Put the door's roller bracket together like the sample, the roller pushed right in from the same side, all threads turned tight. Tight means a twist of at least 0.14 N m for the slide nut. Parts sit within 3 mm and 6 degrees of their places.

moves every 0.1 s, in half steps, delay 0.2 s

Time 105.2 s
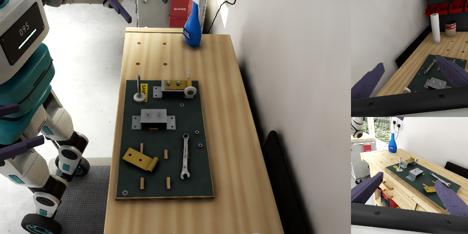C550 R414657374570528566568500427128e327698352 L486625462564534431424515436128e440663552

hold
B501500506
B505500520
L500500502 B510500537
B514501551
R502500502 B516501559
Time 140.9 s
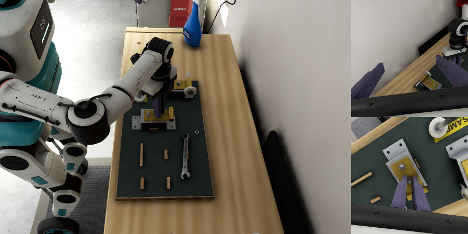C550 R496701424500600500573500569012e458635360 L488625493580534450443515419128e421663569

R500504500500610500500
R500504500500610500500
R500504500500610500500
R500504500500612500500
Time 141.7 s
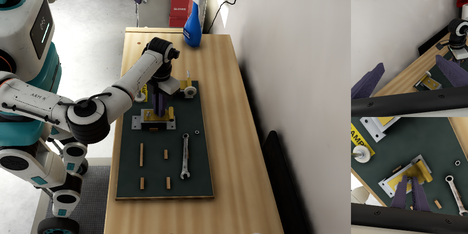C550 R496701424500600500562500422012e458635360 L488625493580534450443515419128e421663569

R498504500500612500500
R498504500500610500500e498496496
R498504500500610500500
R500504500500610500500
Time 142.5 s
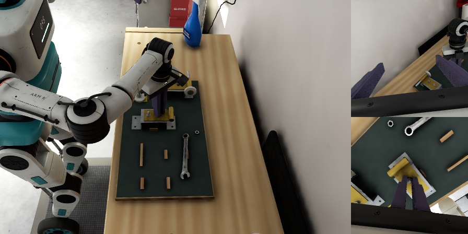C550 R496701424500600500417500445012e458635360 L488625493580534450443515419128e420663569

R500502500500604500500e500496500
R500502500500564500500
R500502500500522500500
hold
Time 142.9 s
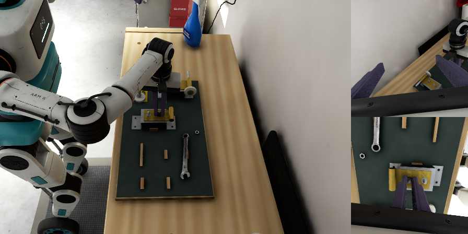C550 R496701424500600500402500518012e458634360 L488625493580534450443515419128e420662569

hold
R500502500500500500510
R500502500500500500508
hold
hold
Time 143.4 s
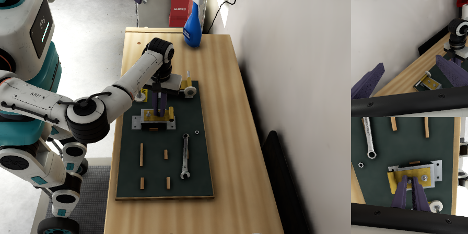C550 R496701424500600500403500523016e458634360 L488625493580534450443515419128e420663569

R500500502500472500500
R500500500500426500500
R500500500500396500500
R500500500500386500500
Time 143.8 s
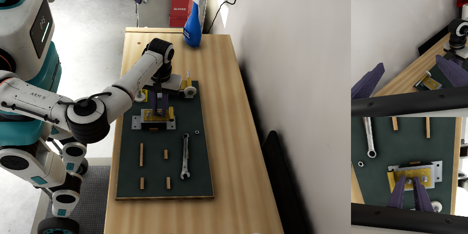C550 R496701424500600500400500507020e458635360 L488625493580534450443515419128e420662569

R500498500500384500500
R500498500500384500500
R500500500500386500500
R500500500500386500500
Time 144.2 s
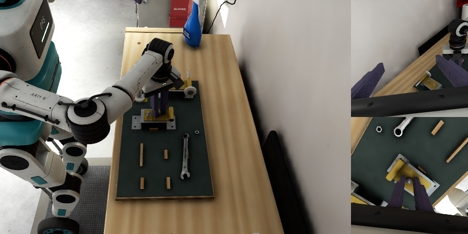C550 R496701424500600500430500429020e458635360 L488625493580534450443515419128e420662569

R500498500500384500500e500496500
R500500500500384500500
R500500500500384500500
R500500500500384500500
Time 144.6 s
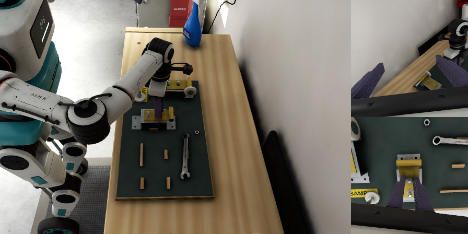C550 R496701424500600500509500400020e458635360 L488625493580534450443515419128e420662569

R502498500500384500500
R500500500500386500500
R500500500500386502500
R500500500500384502500
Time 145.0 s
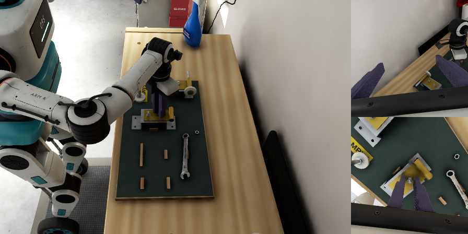C550 R496701424500600500582499443020e458636360 L488625493580534450443515419128e420662569

R500500500500384500500
R500500500500384500500
R500500500500384500500
R500500500500384500500
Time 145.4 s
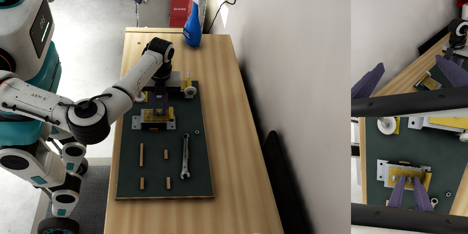C550 R496701424500600500597500526020e458636360 L488625493580534450443515419128e420662569

R500500500500386500500
R500500500500386500500e500494502
R500500500500384500500
R500498500500384500500
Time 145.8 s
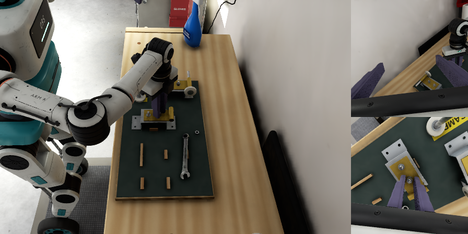C550 R496701424500600500542500591020e458636359 L488625493580534450443515419128e420663569

R500498500498410500500
R500500500498456500500
hold
hold
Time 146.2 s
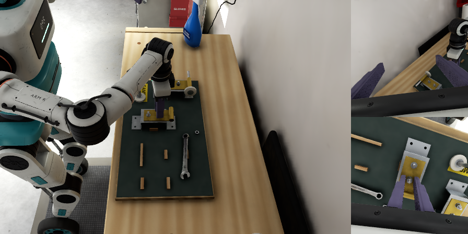C550 R496701424500600500471500596020e458636360 L488625493580534450443515419128e420663569

R500500500500502500489
hold
hold
hold
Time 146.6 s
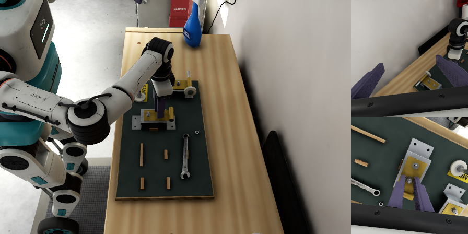C550 R496701424500600500470500595020e458636360 L488625493580534450443515419128e420663569

R500500500500508500500
R500500500500548500500
R500500500500592500497
R500500500500612500497
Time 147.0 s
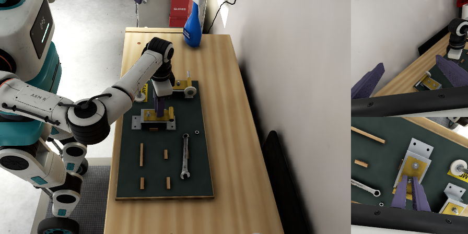C550 R496701424500600500477500597012e458636360 L488625493580534450443515419128e420663569

R500500500500614500497
R500500500500616500497
R500502500500616500497e500494500
R500502500500616500505
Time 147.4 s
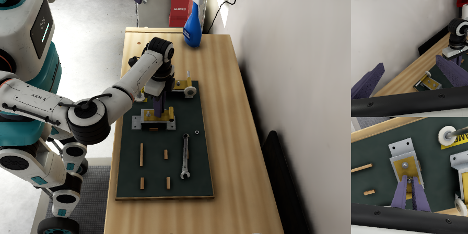C550 R496701424500600500556500583012e458636360 L488625493580534450443515419128e420663569

R500502500500616498500
R500502500500614498500
R500502500500614500500
R500502500502616500500
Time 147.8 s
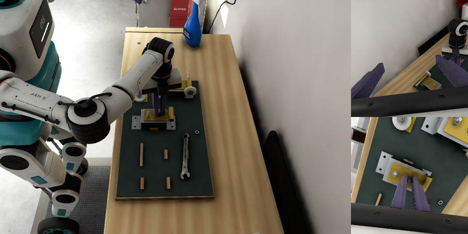C550 R496701424500600499600500510012e458635360 L488625493580534450443515419128e420663569

R500502500502616500500
R500502500500616500500e498492498
R500502500500616500500
R500502500500614500500
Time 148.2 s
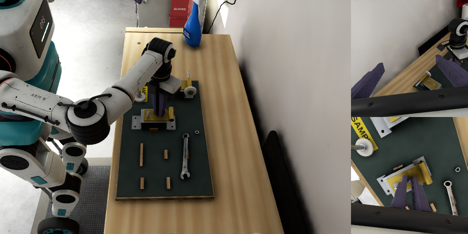C550 R496701424500600500572500430012e458635360 L488625493580534450443515419128e420663569

R500502500500614500500
R500502500500616500500
R500502500500616500500
R500502500500616500500
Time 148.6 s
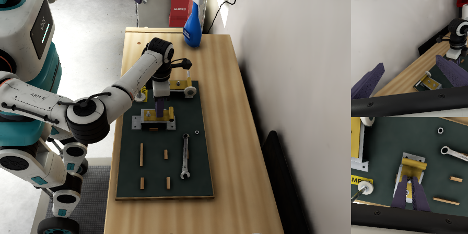C550 R496701424500600500493500400012e458635359 L488625493580534450443515419128e421663569

R500502500500616500500
R500502500500616500500
R500502500500614500500
R500502500500614500500
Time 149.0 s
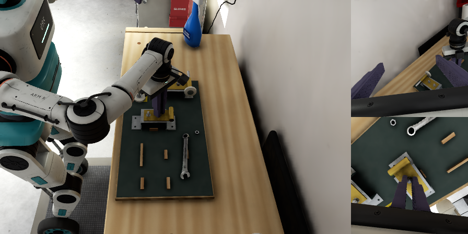C550 R496701424500600500419500442012e458635360 L488625493580534450443515419128e421663569

R500502500500608500500
R500502500500568500500
R500502500500524500500
hold
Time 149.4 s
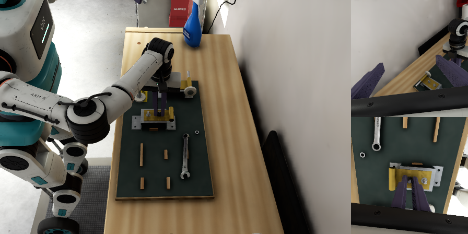C550 R496701424500600500402500518012e458635360 L488625493580534450443515419128e421663569

hold
R500502500500500500510
R500502500500500500508
hold
hold
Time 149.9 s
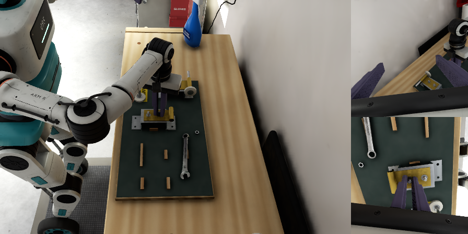C550 R496701424500600500403500523012e458635360 L488625493580534450443515419128e421663569

R500502500500490500500
R500500500500450500500
R500500500500408500500e500496500
R500498500500388500500
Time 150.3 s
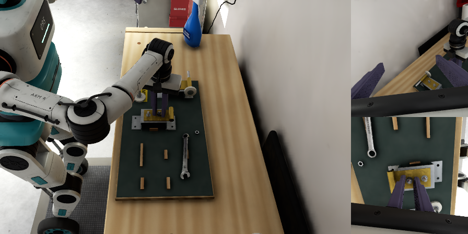C550 R496701424500600500400500507020e458635360 L488625493580534450443515419128e421663569

R500498500500386500500
R500500500500384500500
R500500500500384500500
R500500500500384500500
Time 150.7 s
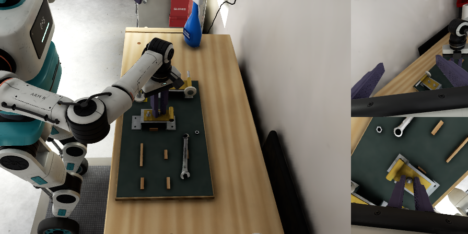C550 R496701424500600500430500429020e458635360 L488625493580534450443515419128e420663569

R500500500500384500500
R500500500500386500500
R500500500500386500500
R502500500500384500500e500496500
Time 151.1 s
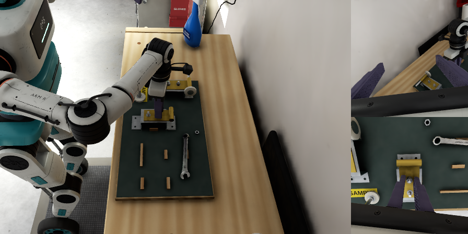C550 R496701424500600500509500400020e458636360 L488625493580534450443515419128e420663569

R502500500500384500500
R500498500500384500500
R500500500500384500500
R500500500500386500500
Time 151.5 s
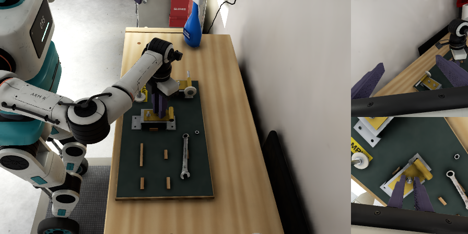C550 R496701424500600500582500443020e458635360 L488625493580534450443515419128e420663569

R500500500500386502500
R500500500500384502500
R500500500500384500500
R500500500500384500500
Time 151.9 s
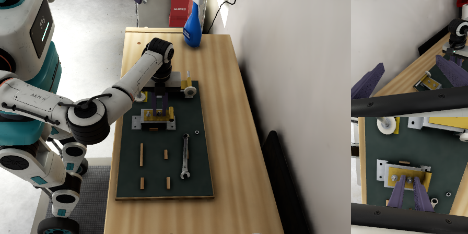C550 R496701424500600500597500526020e458636360 L488625493580534450443515419128e420662569

R498500500500384500500
R500500500500384500500
R500500500500386500500
R500500500500386500500
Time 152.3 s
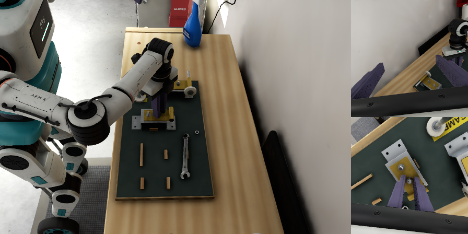C550 R496701424500600500542500591020e458636359 L488625493580534450443515419128e420662569

R500500500500392500500e500492502
R500500500500432500500
hold
hold
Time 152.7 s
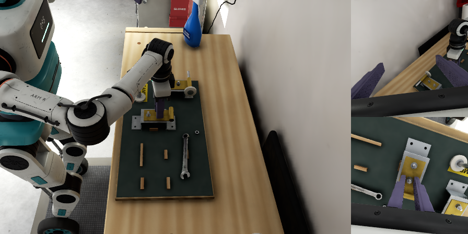C550 R496701424500600500472500596020e458636359 L488625493580534450443515419128e420663569

R500498500498500500500
hold
R500500500500500500500
R500500498500500500489
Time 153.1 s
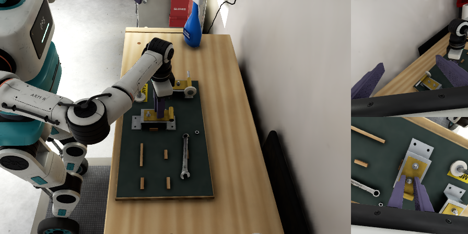C550 R496701424500600500470500595020e458635360 L488625493580534450443515419128e420663569

hold
R500500500
hold
hold
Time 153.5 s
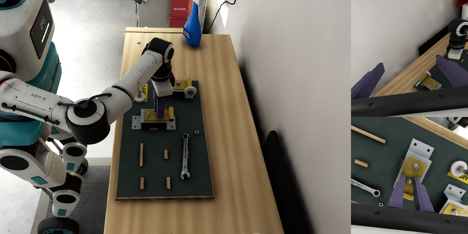C550 R496701424500600499470500595012e458635360 L488625493580534450443515419128e420663569

hold
R500500500500508500497
R500502500500550500497
R500502500500592500497
R500502500500610500505
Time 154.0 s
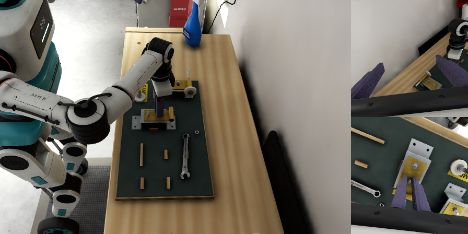C550 R496701424500600500485500599012e458635360 L488625493580534450443515419128e420663569

R500502500500614500500
R500502500500616500500
R500502500500616500500
R500502500500616500500
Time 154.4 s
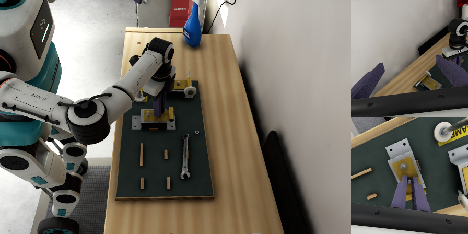C550 R496701424500600500565500576012e458636360 L488625493580534450443515419128e420663569

R500502500500616500500
R500502498500614500500
R500502498500614500500e500494500
R500502498500616500500
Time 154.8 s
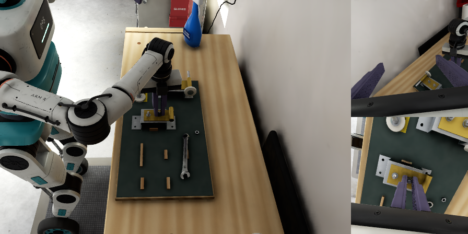C550 R496701425500600500600500500012e458636360 L488625493580534450443515419128e420663569

R498502498500616500500
R498502498500616500500
R498502500498616500500
R498502500498616500500
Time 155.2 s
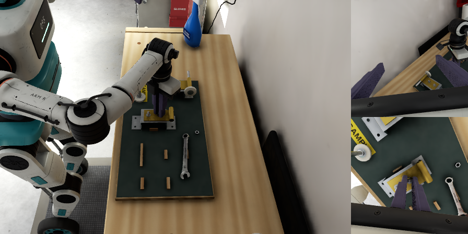C550 R496701424500600501564500423012e458635359 L488625493580534450443515419128e420663569

R498502500500614500500
R498502500500614500500
R498504500500616500500e500496500
R498504500500616500500
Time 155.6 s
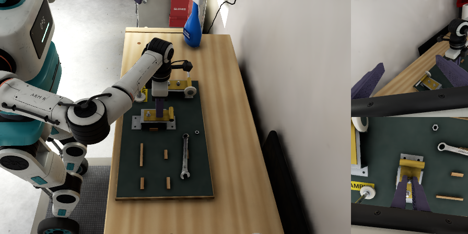C550 R496701424501600500482500402012e458635360 L488625493580534450443515419128e420663569

R498504500502614500500
R498504502502614500500
R498504502500616502500
R498504502500616502500
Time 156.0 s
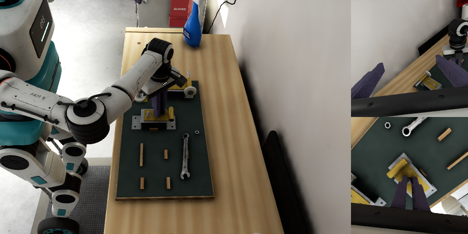C550 R496701424501600500413501450012e458635359 L488625493580534450443515419128e420662569

R498504502500606500500e500494502
R498504502500566500500
R500504502502524500500
hold
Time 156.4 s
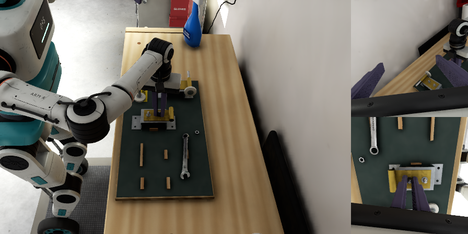C550 R496701424500600499402500520012e458634360 L488625493580534450443515419128e421663569

hold
R500504502500498500510
R500504502500498500508
hold
hold
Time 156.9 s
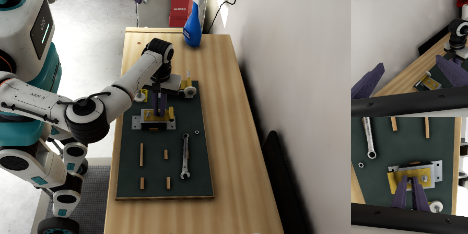C550 R496701424500600500402500522012e458634359 L488625493580534450443515419128e421663569

R500500502500492500500
R500498500500452500500
R500498500500408500500
R500500500500388500500
